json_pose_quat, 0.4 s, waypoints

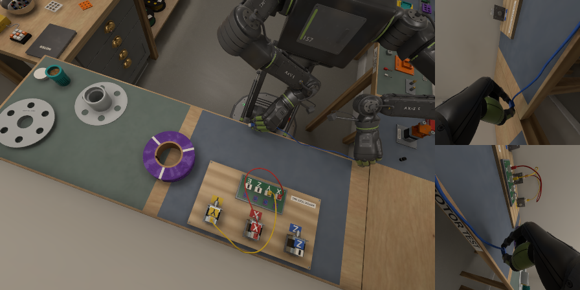R 421 -123 43, 6 -65 -76, 100 3 5, 0, tips 10 36 123, 22 56 126, 7 45 63, -11 43 56, -22 42 51. L 419 302 44, 5 65 -75, -100 3 -5, 3, tips 15 -34 124, 16 -59 127, 7 -45 63, -10 -43 56, -22 -42 51. Base. Camera 798 -187 717, -35 -5 -94, -33 94 7
{"right": {"position": [0.421, -0.123, 0.043], "rotation": [0.268, 0.659, 0.666, -0.224], "gripper": 0.000, "thumb": [0.010, 0.036, 0.123], "index": [0.022, 0.056, 0.126], "middle": [0.007, 0.045, 0.063], "ring": [-0.011, 0.043, 0.056], "little": [-0.022, 0.042, 0.051]}, "left": {"position": [0.419, 0.302, 0.044], "rotation": [0.266, -0.659, 0.665, 0.228], "gripper": 0.003, "thumb": [0.015, -0.034, 0.124], "index": [0.016, -0.059, 0.127], "middle": [0.007, -0.045, 0.063], "ring": [-0.010, -0.043, 0.056], "little": [-0.022, -0.042, 0.051]}, "base": [0.000, 0.000, 0.000]}

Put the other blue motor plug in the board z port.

{"right": {"position": [0.423, -0.115, 0.098], "rotation": [0.173, 0.691, 0.688, -0.136], "thumb": [0.020, 0.042, 0.122], "index": [0.018, 0.047, 0.123], "middle": [0.007, 0.045, 0.062], "little": [-0.022, 0.041, 0.051]}, "left": {"position": [0.422, 0.278, 0.098], "rotation": [0.171, -0.692, 0.688, 0.135], "gripper": 0.000, "thumb": [0.018, -0.044, 0.121], "index": [0.018, -0.047, 0.122], "little": [-0.021, -0.041, 0.051]}}
